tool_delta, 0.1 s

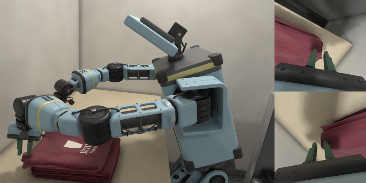R -396 523 929, -29 94 -16, 91 22 -34, 22. L -409 523 702, -14 99 2, -97 -14 -18, 22. Base. Camera 617, 3 31 95, 100 -9 0

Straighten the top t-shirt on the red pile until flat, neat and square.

R499499499500500500500 L499501499
